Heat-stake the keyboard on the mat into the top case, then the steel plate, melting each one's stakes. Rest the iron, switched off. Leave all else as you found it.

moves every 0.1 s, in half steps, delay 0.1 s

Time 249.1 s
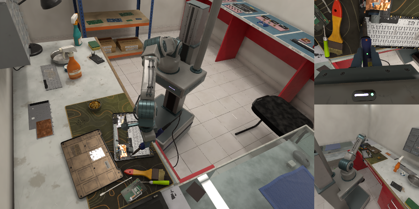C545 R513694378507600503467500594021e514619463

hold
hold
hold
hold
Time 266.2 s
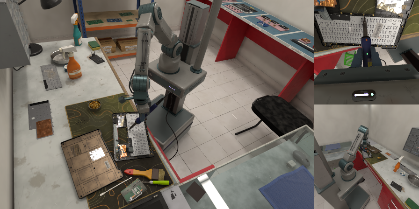C545 R505693417509600503466500594021e504590492

R498504510
R498504501
R500502500
R500502500
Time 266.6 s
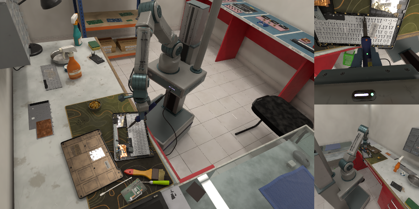C545 R505694418509600504466500594021e504590492

hold
hold
hold
hold
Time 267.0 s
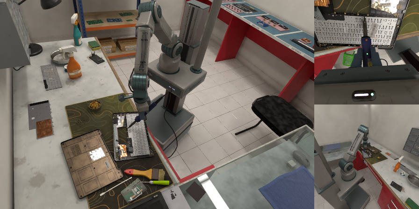C545 R505694418509600504466499594021e504590492

hold
hold
hold
R500496500
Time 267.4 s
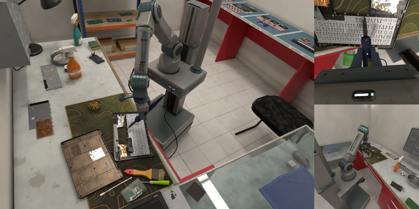C545 R505694418509600504467499594021e504590492

R500492500
R500494500
hold
R500502500
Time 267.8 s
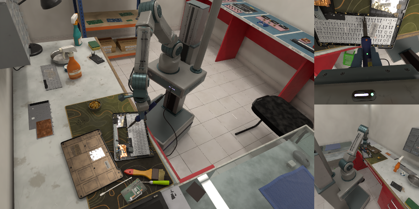C545 R505693418509599504466500594021e504590493

R500502500
R500504500
hold
hold
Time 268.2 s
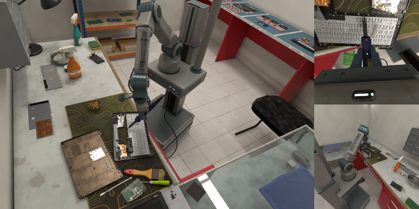C545 R505694418509600504466500594021e504590492

hold
R500500500
hold
hold
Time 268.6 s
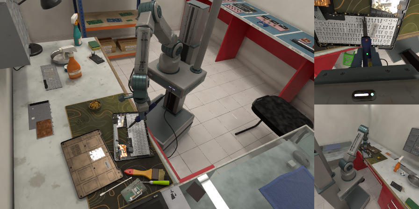C545 R505694418509600504466500594021e504590492

hold
R500500500
hold
hold
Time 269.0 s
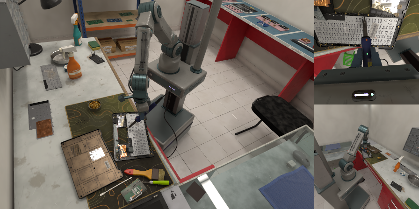C545 R505694418509600504466500594021e504590492

hold
R500500500
hold
hold
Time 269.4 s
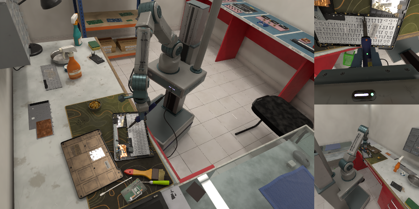C545 R505694418509600504466500594021e504590492

hold
hold
hold
hold
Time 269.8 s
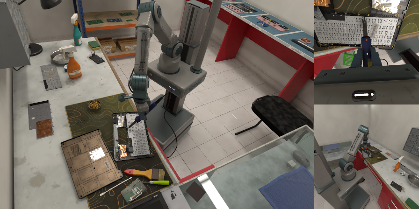C545 R505694418509600504466500594021e504590492

hold
hold
R500500500
hold
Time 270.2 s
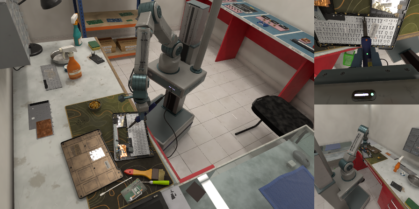C545 R505694418509600504466500594021e504590492

hold
R501496502
R499492508
R494492536
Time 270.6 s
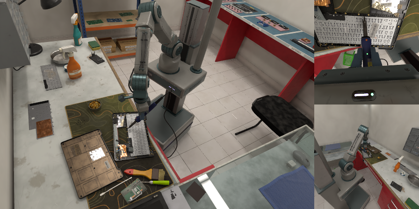C545 R505694418509599504466500594021e504590492

R487498560
R488500549
R496502517
R500504500
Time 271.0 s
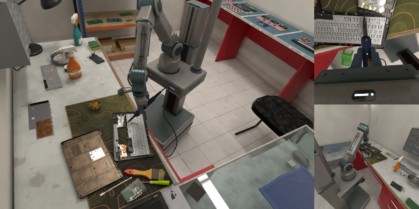C545 R503693427509600503466500594021e504585499

R500504500
hold
hold
hold
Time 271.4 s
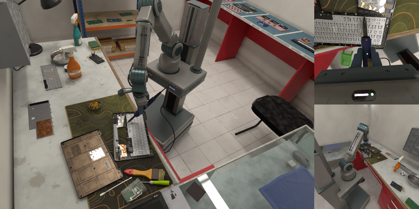C545 R503694427509600503466500594021e504586498

hold
hold
hold
hold
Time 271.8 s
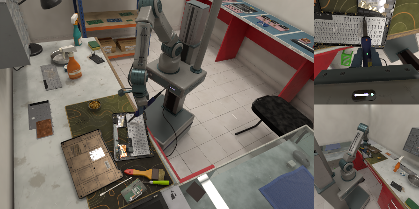C545 R503694427509600504466500594021e504586498

hold
hold
hold
hold
